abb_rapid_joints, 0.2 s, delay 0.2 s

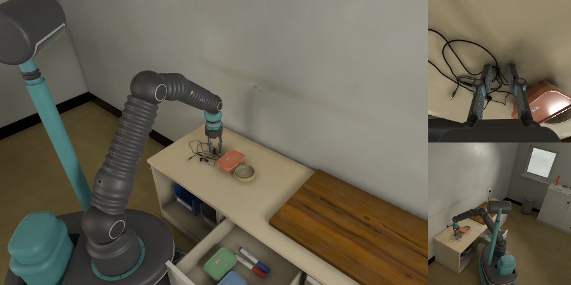R joints -54 35 95 0 50 155, 407 481 417, 0 0 -100, 98 -18 0, 26. Torso joints 89. Camera 399 -596 1282, 0 79 -61, 100 -4 -4
MoveAbsJ [-54.3,35.3,94.7,-0.3,49.9,154.7], vmax, fine, tool0;
g_MoveTo 26.2;
Set_torso [89.0];

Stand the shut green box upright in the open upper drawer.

MoveAbsJ [-54.3,35.4,94.8,-0.3,49.7,154.7], vmax, fine, tool0;
g_MoveTo 0.2;
